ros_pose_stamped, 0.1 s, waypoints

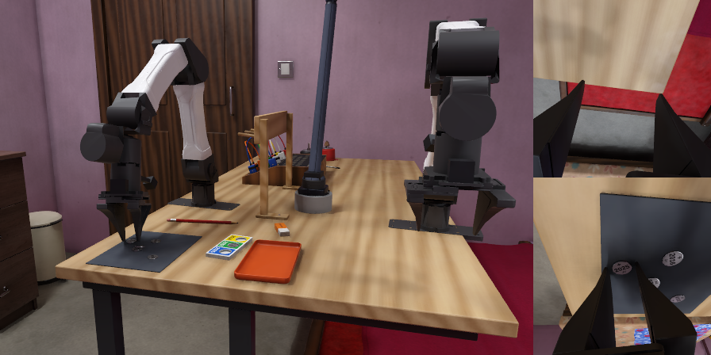R 377 -297 15, 25 9 -96, -38 92 -1, 28. L 396 296 111, 0 2 -100, -5 100 2, 75. Camera 1033 237 304, -92 -33 -20, -34 94 0
right_pose: {position: {x: 0.3773, y: -0.2970, z: 0.0153}, orientation: {x: -0.193, y: 0.972, z: 0.023, w: 0.132}}
right_gripper: {position: 0.0275}
left_pose: {position: {x: 0.3959, y: 0.2956, z: 0.1112}, orientation: {x: -0.027, y: 1.000, z: 0.009, w: 0.000}}
left_gripper: {position: 0.0750}

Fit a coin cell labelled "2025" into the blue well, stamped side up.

right_pose: {position: {x: 0.3766, y: -0.2951, z: 0.0153}, orientation: {x: -0.193, y: 0.972, z: 0.018, w: 0.134}}
right_gripper: {position: 0.0208}
